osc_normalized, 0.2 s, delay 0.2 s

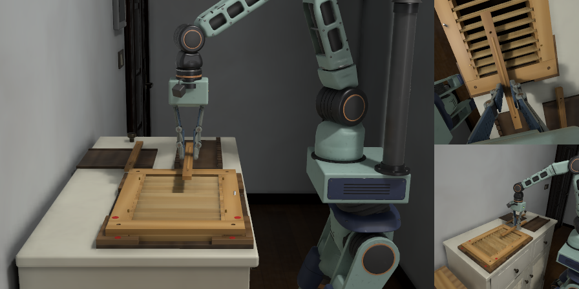R 439 138 80, 0 -1 -100, 100 1 0, 20. Base. Camera 389 1626 480, -1 -97 -25, -100 1 1

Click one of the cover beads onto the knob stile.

[-0.129, 0.256, -0.002, 0.000, 0.000, 0.000, 0.87, 0.000, 0.000, 0.000]
